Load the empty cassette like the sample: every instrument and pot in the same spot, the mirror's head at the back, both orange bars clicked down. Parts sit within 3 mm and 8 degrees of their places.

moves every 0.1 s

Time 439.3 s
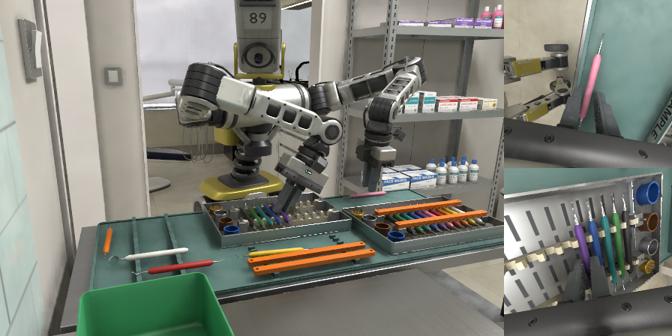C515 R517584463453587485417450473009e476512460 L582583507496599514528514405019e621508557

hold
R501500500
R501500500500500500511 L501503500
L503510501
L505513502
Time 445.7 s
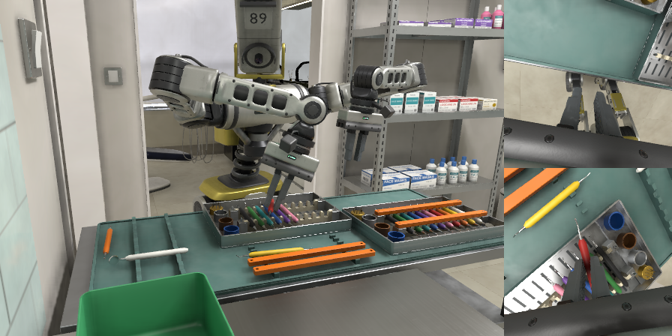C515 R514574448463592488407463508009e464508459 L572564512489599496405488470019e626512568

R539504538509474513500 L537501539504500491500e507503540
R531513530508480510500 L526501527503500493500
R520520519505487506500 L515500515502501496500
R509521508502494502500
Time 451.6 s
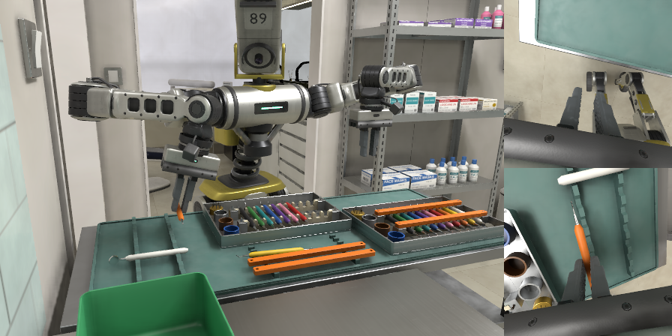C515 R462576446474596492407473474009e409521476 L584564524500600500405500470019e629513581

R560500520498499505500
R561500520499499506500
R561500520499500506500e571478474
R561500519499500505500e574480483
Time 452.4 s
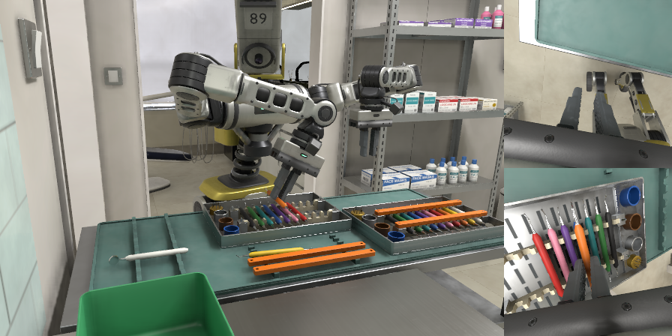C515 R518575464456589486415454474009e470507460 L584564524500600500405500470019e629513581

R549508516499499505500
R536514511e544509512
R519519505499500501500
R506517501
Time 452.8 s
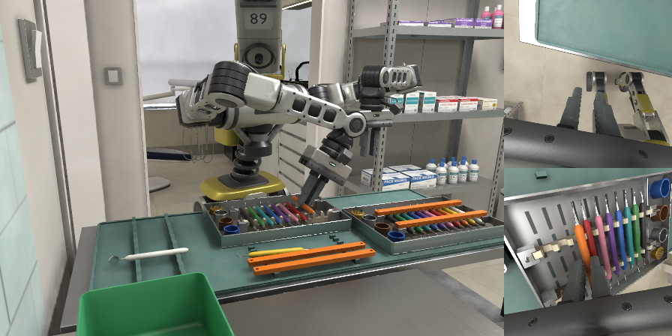C515 R531582468452586485417450474009e490511464 L584564524500600500405500470019e629513581

R501512500
R500507500
hold
hold
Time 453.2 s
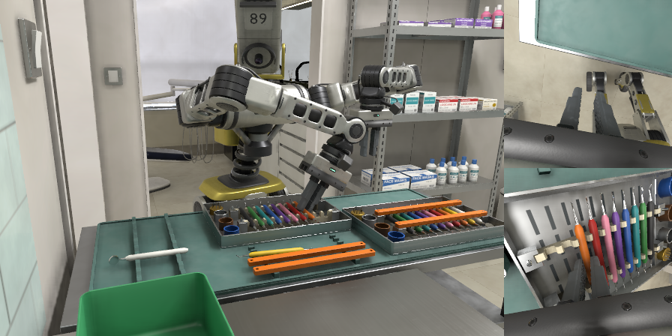C515 R531584468452587485417450474009e491513464 L584564524500600500405500470019e629513581

R500500499500500500511
hold
R500500500
hold
R500498500
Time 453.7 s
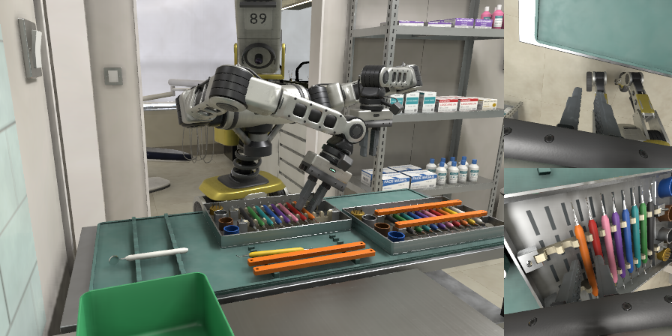C515 R531584468452587485417450474020e491513464 L584564524500600500405500470019e629513581

R500490500
R499481499500501499500
R497481492497506497500
R493486483494514493500
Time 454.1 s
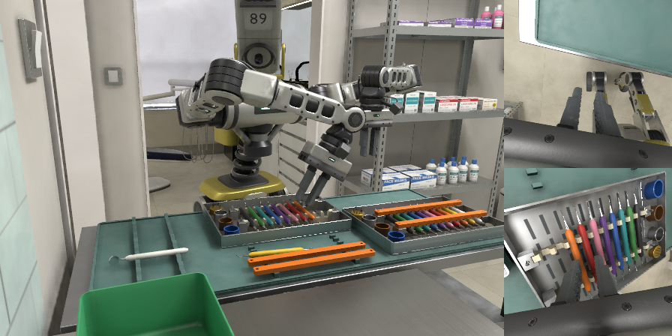C515 R531577466454588485414452481020e488510464 L584564524500600500405500470019e629513581

R488494470491525488500
R485499461489534485500
R483501456489538484500
R483501456490540483500e461499493
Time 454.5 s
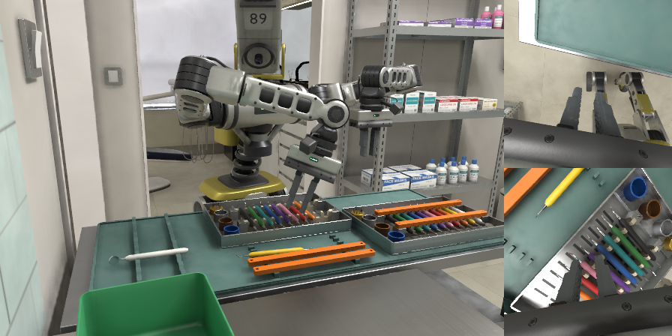C515 R524577449469595491410474534020e473509460 L584564524500600500405500470019e629513581

R483501456492541484500
R484501456494541485500
R483503456496541486500
R484506458497539487500
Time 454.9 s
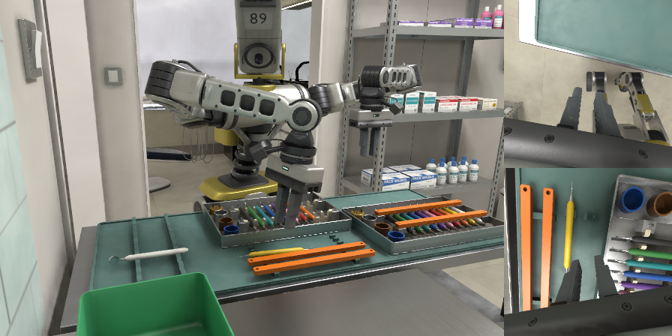C515 R516578430487599497445496583020e458511458 L584564524500600500405500470019e629513581

R488511467499531490500
R492515478500521493500
R496511489500510496500
R498503497499503499500
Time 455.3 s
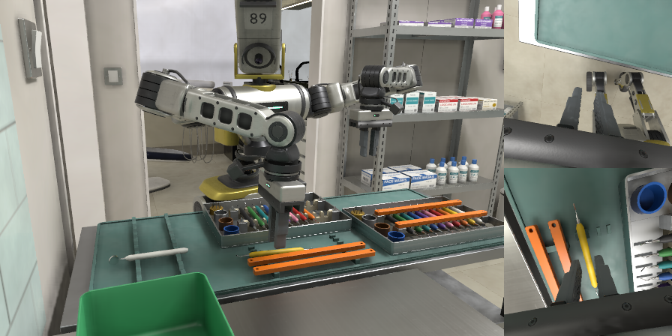C515 R513582421496600499469500595020e453516457 L584564524500600500405500470019e629513581

hold
R501500500
hold
R500501500
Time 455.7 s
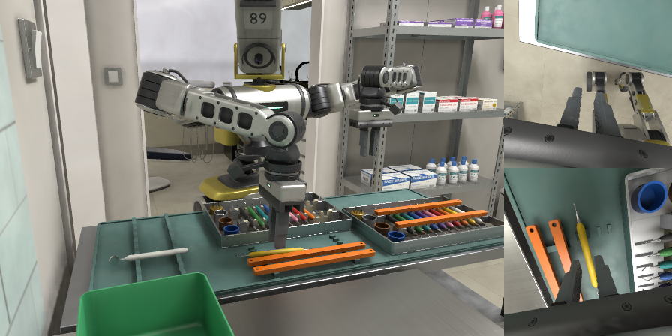C515 R513582421495600498469500595020e454515457 L584564524500600500405500470019e629513581

R500506501
R501512501
R501512500500500501500
R501509500
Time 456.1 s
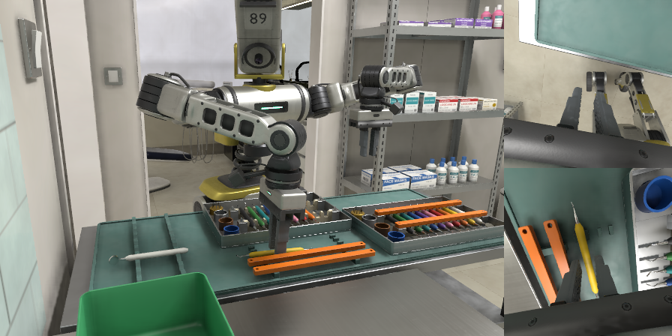C515 R513586421495600498469500595020e454517457 L584564524500600500405500470019e629513581

hold
hold
R500500500
hold
R500500500500500501480
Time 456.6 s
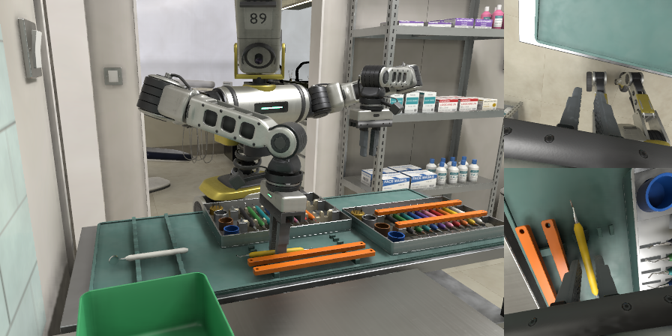C515 R513587421494600498469500595018e455518457 L584564524500600500405500470019e629513581

hold
hold
hold
R500498500500499500500
R501490503500496501500e501491502
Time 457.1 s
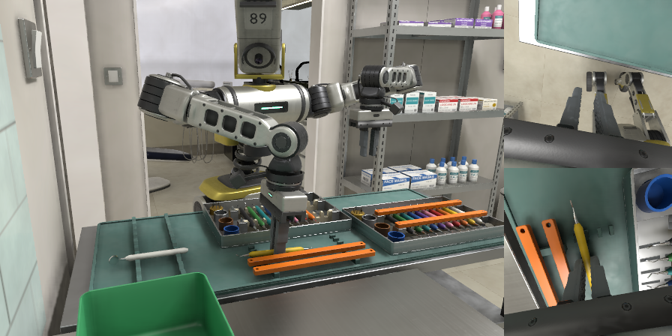C515 R513587422494600498468500595009e455517457 L584564524500600500405500470019e629513581

R504479509500492502500
R510472521500482506500
R515472531501472509500
R517482537502466511500
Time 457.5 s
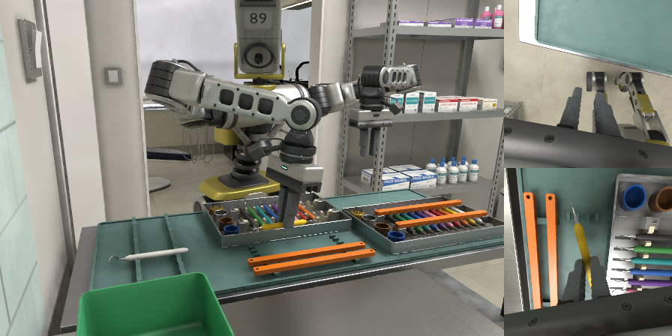C515 R518576432485599495439495579009e458511458 L584564524500600500405500470019e629513581

R518493540503464513500
R519498540505463514500
R519499540507464514500
R519500541508465514500e536496508
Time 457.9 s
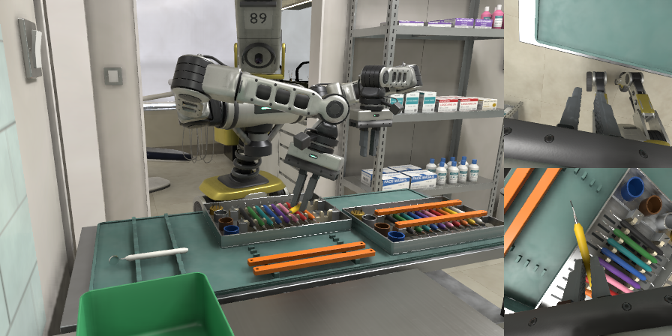C515 R527575449469594490410474535009e471508460 L584564524500600500405500470019e629513581

R518500541509465514500e538497510
R518501540511466515500e539503511
R517506537511469514500e539507512
R514516528509477511500
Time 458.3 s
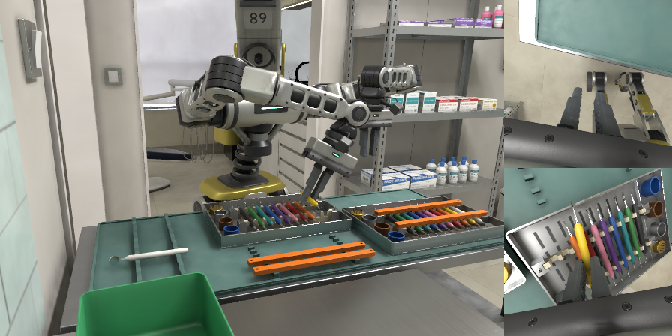C515 R535576466455588485413453484009e488509465 L584564524500600500405500470019e629513581

R509524519507485507500
R504522509504493503500
R501514502501498501500
R500506500
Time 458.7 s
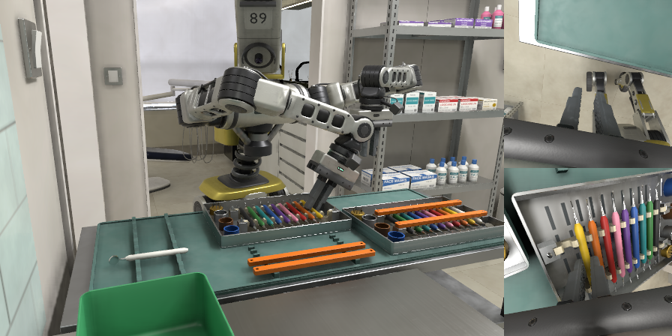C515 R536584470452586485418450473009e495514466 L584564524500600500405500470019e629513581

R500502500
hold
hold
hold
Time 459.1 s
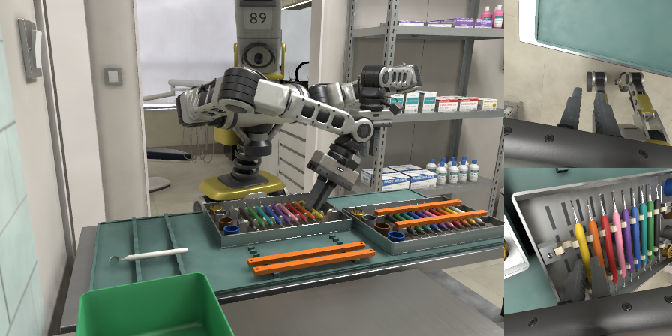C515 R536584470452586485418450474009e495514466 L584564524500600500405500470019e629513581

R500501500500500500511
hold
hold
hold
R500497500
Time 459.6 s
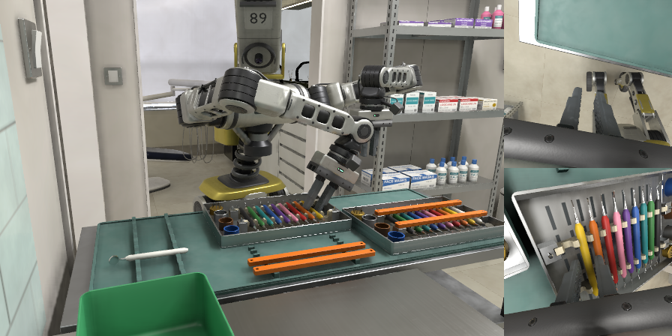C515 R536585470452586485418450474020e495514466 L584564524500600500405500470019e629513581

R500493500
R499488499
R497482498500501499500
R489482492498506496500
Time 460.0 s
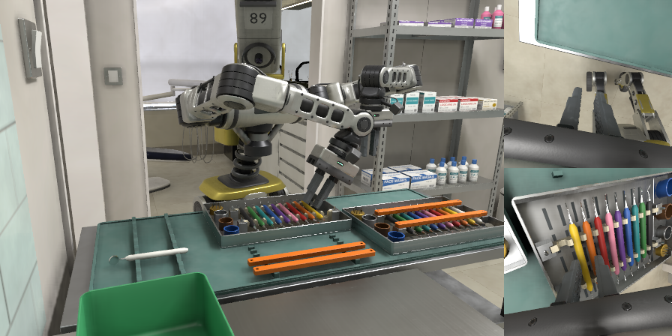C515 R536580469452587485417450474020e493512466 L584564524500600500405500470019e629513581

R476487483495513493500
R463494474493519491500
R455499468492523489500e439492486
R451501465492526488500e433493491
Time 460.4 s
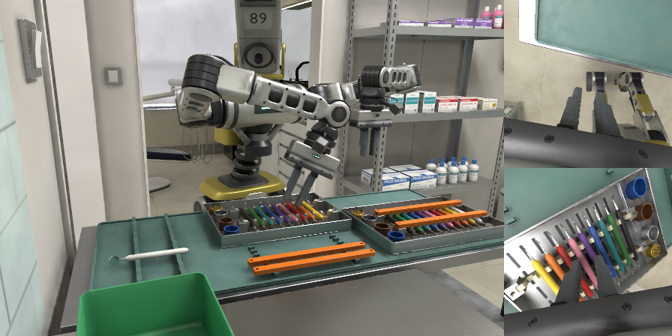C515 R521576459461591488408461502020e473507460 L584564524500600500405500470019e629513581

R450501465493527488500
R450501465494527488500
R450500465494528488500
R450500465495528489500
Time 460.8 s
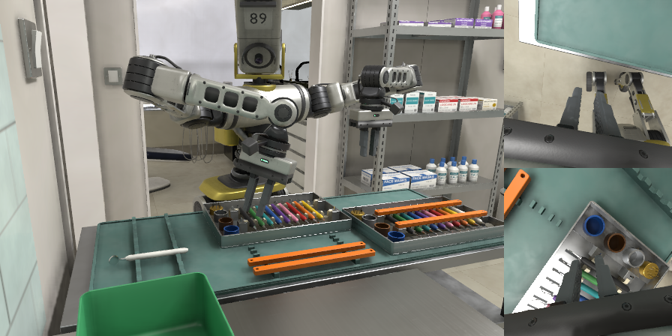C515 R499576444474596492412480544020e443509461 L584564524500600500405500470019e629513581

R450500465497528489500
R450501464498529490500e453515516
R450501464498529490500e461513517
R451502466499528490500e468513516
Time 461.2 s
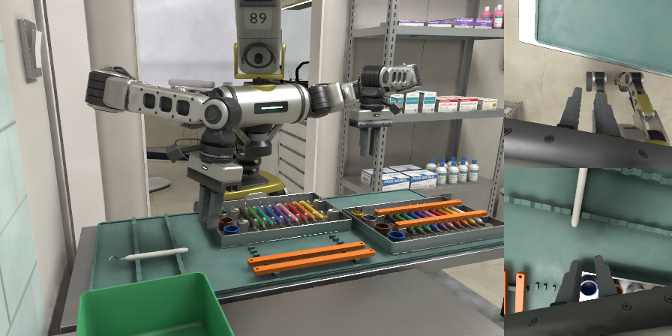C515 R477577428488599496437495578020e422516468 L584564524500600500405500470019e629513581

R452506467501527491500
R459508471501523493500
R471509480501516495500
R485506489500509497500
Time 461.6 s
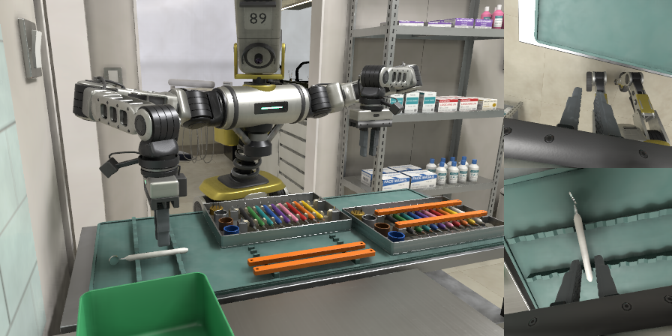C515 R459580417499600500467499594020e414521472 L584564524500600500405500470019e629513581

R495503496
hold
hold
hold
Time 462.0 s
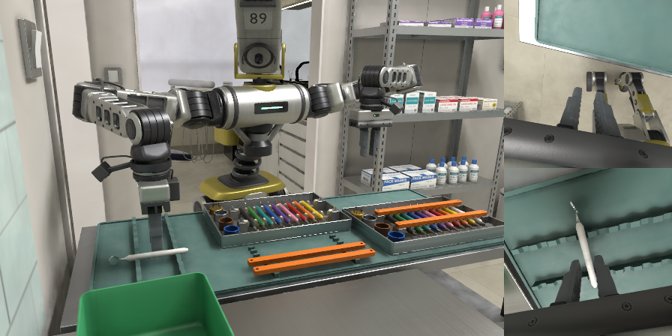C515 R458581416500600500470500595020e413522473 L584564524500600500405500470019e629513581

R501506500
R501511500
R501512500
R501509500
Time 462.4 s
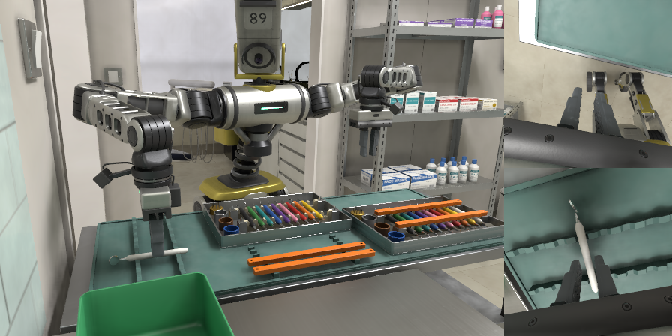C515 R458584415500600500470500595020e414522472 L584564524500600500405500470019e629513581

hold
R500501500
hold
hold
R500500500500500500480
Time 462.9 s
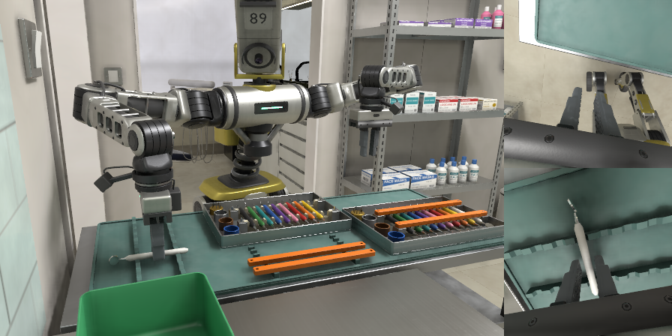C515 R458585416500600500470500595020e414523472 L584564524500600500405500470019e629513581

hold
hold
hold
R501496501
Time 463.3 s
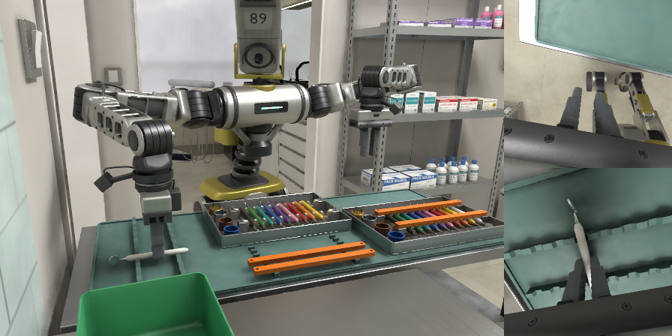C515 R458585416500600500470500595009e414523472 L584564524500600500405500470019e629513581

R503490502500499501500
R511481508499494502500
R524471516499487504500
R536471524499481507500e515482493
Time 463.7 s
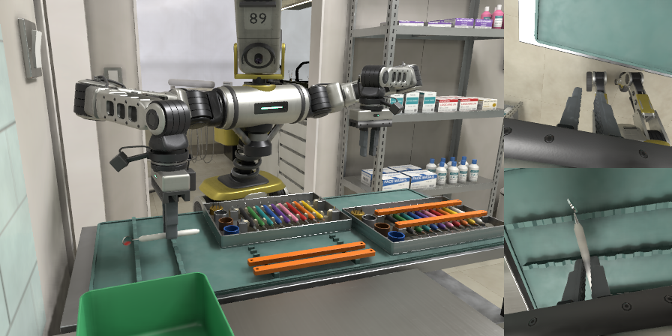C515 R465576420496600498457500590009e415520472 L584564524500600500405500470019e629513581

R545481530500476509500e523479489
R548491533501473509500e530481486
R549497534501473509500
R549499534502473510500
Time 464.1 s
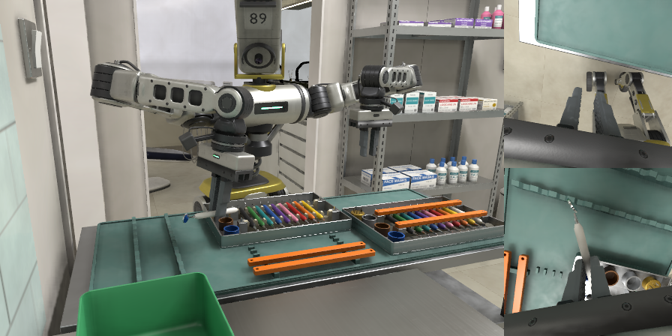C515 R484572433484599495429492570009e427512466 L584564524500600500405500470019e629513581

R550499534503473510500
R550500534504474510500
R549500534504474510500e559486493
R549500534505475510500
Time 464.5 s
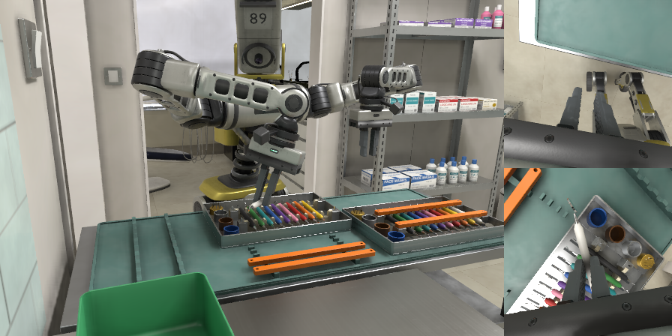C515 R508572449470595490409474531009e451506460 L584564524500600500405500470019e629513581

R550499534506475511500
R550500533507475512500
R550502533508475512500
R546509532508477511500
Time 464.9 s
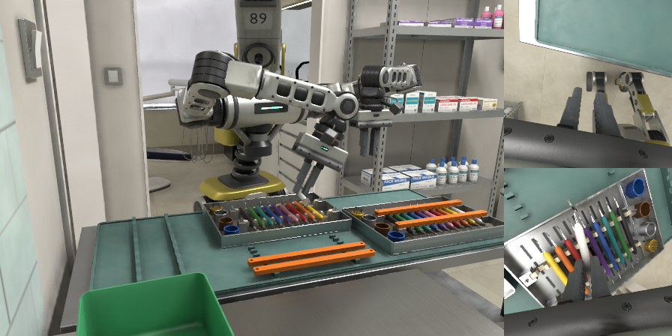C515 R531572464457589487411456492009e481506463 L584564524500600500405500470019e629513581

R539519528507480509500e554515517
R528524519505486506500
R515524510503493503500
R506519503
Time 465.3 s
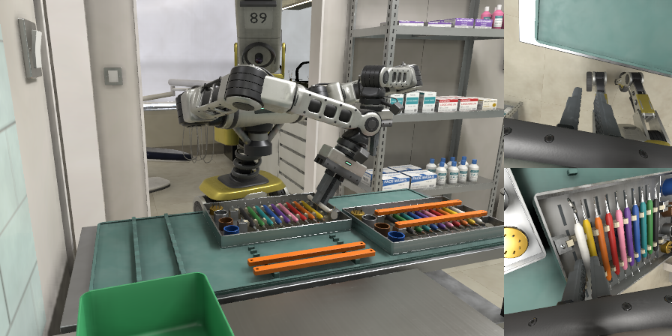C515 R541582471452587485418450474009e499513468 L584564524500600500405500470019e629513581

R501512500500499500500
R500506500
hold
hold
R501500498
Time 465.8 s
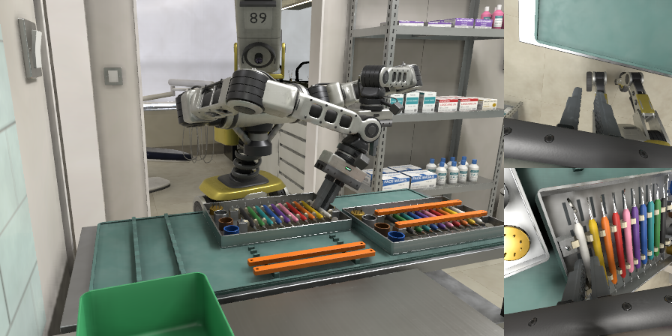C515 R541584471452586485418450473009e499515468 L584564524500600500405500470019e629513581

R501500496
R501500497
hold
hold
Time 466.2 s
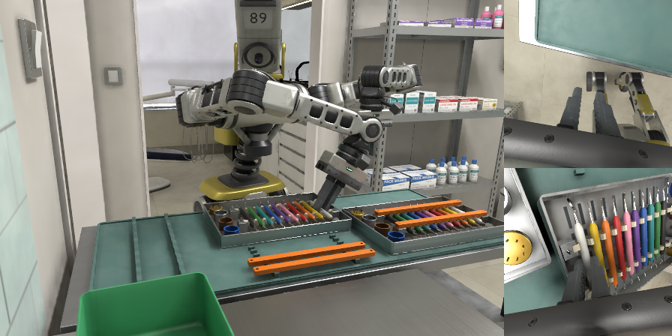C515 R541584470452587485418450473009e500515468 L584564524500600500405500470019e629513581

R499500502
R498500504
R499500503
hold
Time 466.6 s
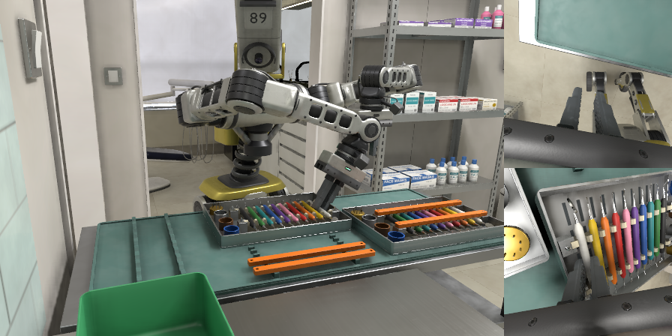C515 R541584471452587485418450473009e499515468 L584564524500600500405500470019e629513581

hold
R500500500500500500512
hold
hold
hold
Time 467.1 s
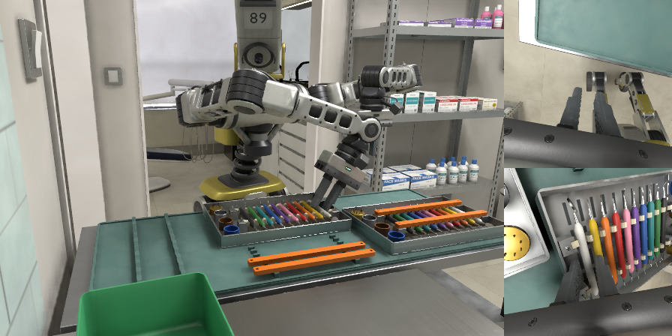C515 R541584471452587485418450473021e499515468 L584564524500600500405500470019e629513581

R500495500
R500485500
R500480495499504498500
R500482485496511495500
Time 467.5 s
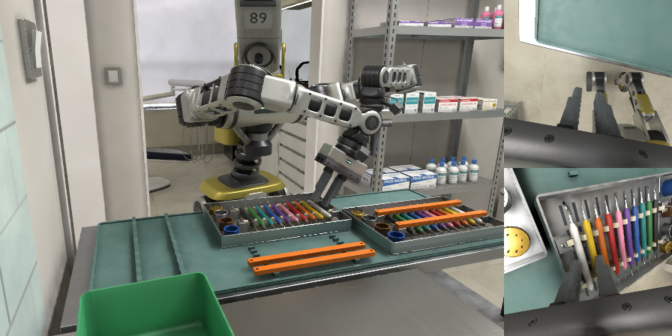C515 R541579470453587485416451476021e498512468 L584564524500600500405500470019e629513581

R500489471493520490500
R501496457490530485500
R501500449489537483500
R501501446490540482500
